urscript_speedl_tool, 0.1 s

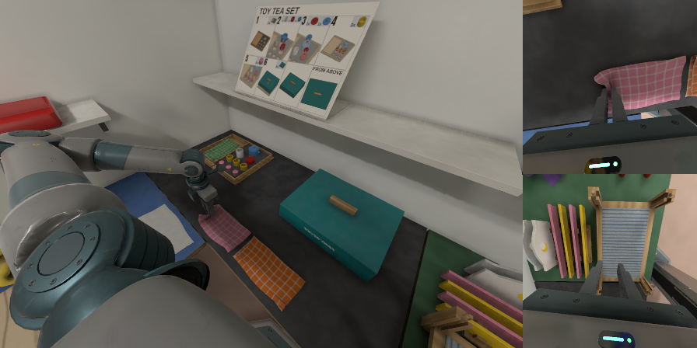R 516 396 -55, -2 100 1, -77 -1 -64, 36. L -207 594 421, 2 100 0, 73 -2 -69, 9. Base. Head 38 42. Camera 1378, 0 67 74, 100 0 0

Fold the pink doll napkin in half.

speedl(in_tool([0.000, 0.000, 0.000, 0.00, 0.00, 0.00]), a=5) # right
rq_move(184) # right
speedl(in_tool([0.001, 0.002, -0.060, 0.06, 0.06, 0.00]), a=5) # left
rq_move(241) # left
set_base([0.000, 0.000, 0.00])
set_head([0.00, 0.00])
